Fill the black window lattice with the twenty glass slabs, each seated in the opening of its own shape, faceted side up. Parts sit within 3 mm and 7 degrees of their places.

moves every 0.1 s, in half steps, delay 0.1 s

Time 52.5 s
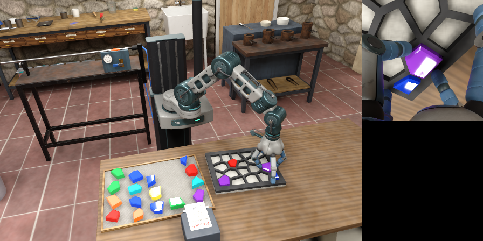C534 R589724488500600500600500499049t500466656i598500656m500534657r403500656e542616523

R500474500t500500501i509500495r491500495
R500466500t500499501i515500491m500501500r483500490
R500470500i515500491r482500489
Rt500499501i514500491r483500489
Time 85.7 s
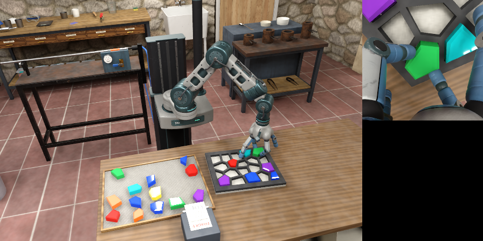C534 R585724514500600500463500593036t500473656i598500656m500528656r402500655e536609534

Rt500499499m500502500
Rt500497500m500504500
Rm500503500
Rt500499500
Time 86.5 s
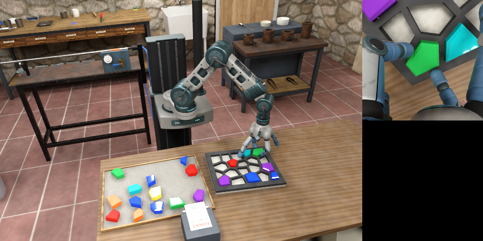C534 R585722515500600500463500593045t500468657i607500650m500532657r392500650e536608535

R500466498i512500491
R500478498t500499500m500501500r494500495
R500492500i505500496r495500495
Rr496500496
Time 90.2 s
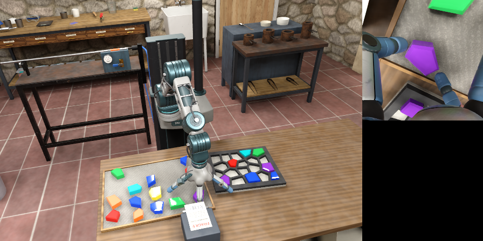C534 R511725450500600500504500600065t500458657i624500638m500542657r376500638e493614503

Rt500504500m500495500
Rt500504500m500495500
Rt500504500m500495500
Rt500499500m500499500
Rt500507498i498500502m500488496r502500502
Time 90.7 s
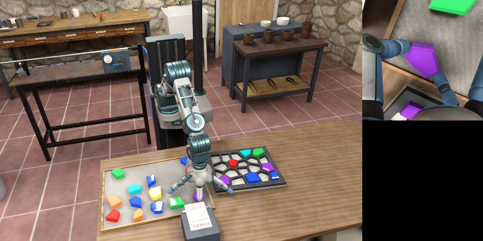C534 R511726450500600500504500600055t500463657i624500638m500536658r376500638e493615503

Rt500515494i495500504m500477490r505500505
Rt500522491i493500506m500468485r507500506
Rt500520492i493500506m500470486r507500505
R500492500i493500505m500469486r507500505
R500480500i493500505r507500505
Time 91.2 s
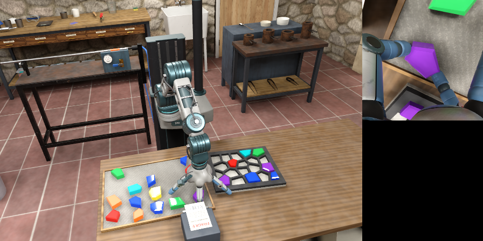C534 R511726450500600500504500600051t500465656i618500644m500534657r383500644e493615503

R507466502500508500500i493500505r507500505
R518456506500520500500i493500505r507500505
R534456512500536500500i493500505r507500505
R546464517500550500500i494500504r507500504
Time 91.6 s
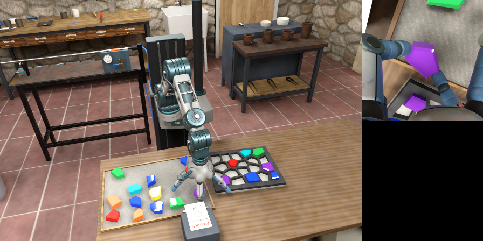C534 R513720450500600500511500599051t500465656i610500649m500534657r390500649e493612505

R552474518500560500500i497500502r507500504
R556482519502564500500i500500499r504500502
R559488520502564500500i501500499r504500502
R557492521500564500500i499500500
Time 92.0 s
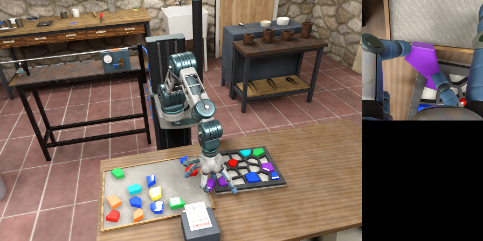C534 R523714454500600500550500587051t500465656i605500653m500534657r398500654e499609509

R557494521500564502500i495500502r503500501
R559496520500564500500
R559500520500564500500i495500503r503500501
R557500521500564500500i496500502
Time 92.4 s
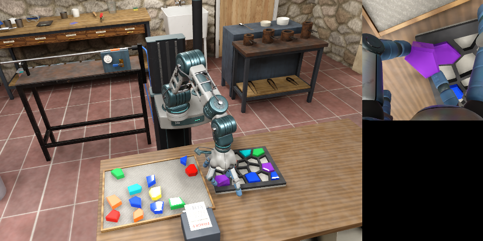C534 R535713458500600500584500555051t500465656i601500654m500534657r401500655e507608512

R556500519500564500500
R557498521500564500500
R557498521502564500500
R557500521500564500500
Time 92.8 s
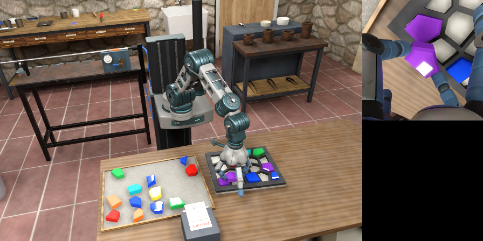C534 R547713462500600500599500511050t500465656i598500656m500534657r403500656e515608514

R556500519500564500500
R559500520500564498500
R557500521500566498500
R557502521500566500500
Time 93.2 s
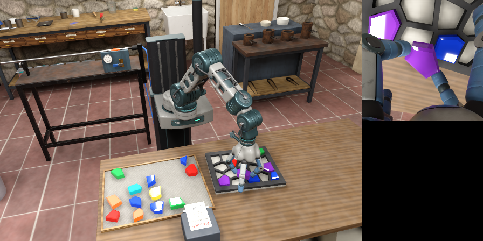C534 R560713467500600500593500464050t500465656i597500656m500534657r403500656e524609516

R556502519500564500500
R557506521500562500500
R552508520500560498500
R548510519500554498500
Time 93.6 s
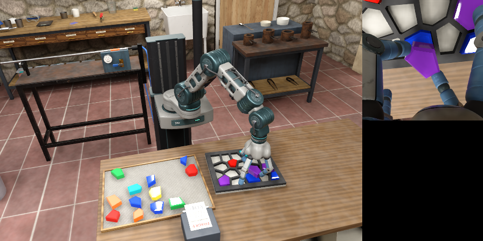C534 R572714471500600500567500426050t500465656i597500656m500534657r403500656e532611519

R540514512500546500500
R532520511500536500500
R520524507500524500500
R507524504
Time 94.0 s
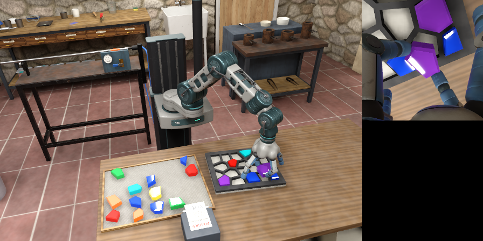C534 R581717474500600500538500407050t500465656i597500656m500534657r403500656e539614520

R500518500
R500508500
hold
hold
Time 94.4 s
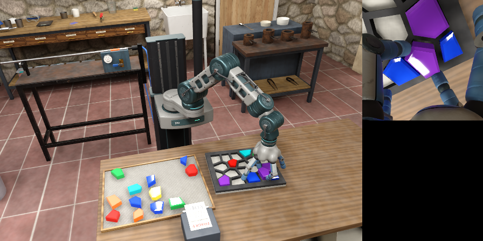C534 R582721474500600500533500406050t500465656i597500656m500534657r403500656e541616519

hold
R500500500500502500500
R498500499
R498502499
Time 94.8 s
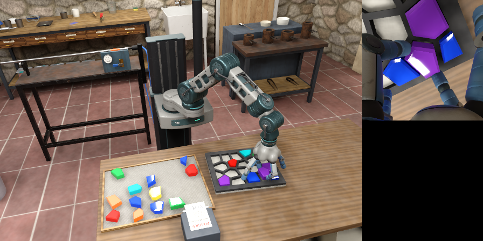C534 R582721474500600500533500406050t500465656i597500656m500534657r403500656e541616519

R498504499
R500506500
R500508500
R500508500
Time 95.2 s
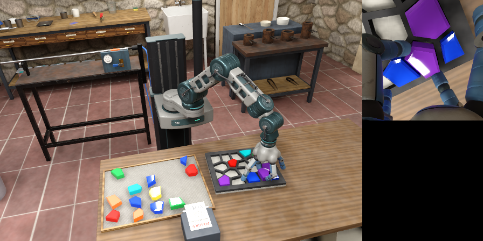C534 R581722474500600500533500405050t500465656i597500656m500534657r403500656e541616518

R500508500
R500508500
hold
hold
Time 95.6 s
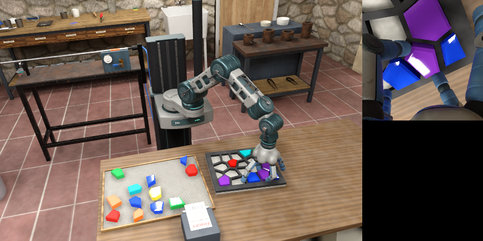C534 R581724474500600500533500406050t500465656i597500656m500534657r403500656e541617518

hold
Rt500510497m500483494
Rt500501500m500501500
Rt500498500m500502500
Rt500496500m500504500
hold
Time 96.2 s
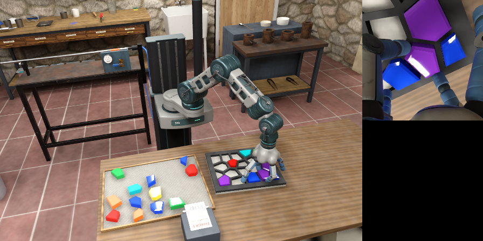C534 R581724474500600500533500406053t500463657i597500656m500535657r403500656e541617518

hold
Rt500501500m500502500
hold
R500496500
R500486500m500501500
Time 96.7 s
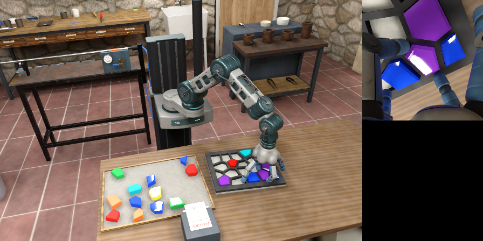C534 R581724474500600500533500406058t500461657i597500656m500539657r403500656e541617518

R500474500t500499500i510500495m500502500r490500495
R500466500t500498500i517500490r482500490
R500472500t500498501i518500489m500502501r482500489
R500486500t500498501i514500490r484500489
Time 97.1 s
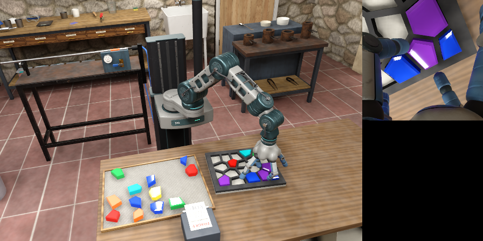C534 R581718474500600500533500406061t500460657i608500650m500540657r392500650e540615519

Ri512500491r488500491
Ri509500493r492500493
hold
R498496500t500505500m500494500r497500497
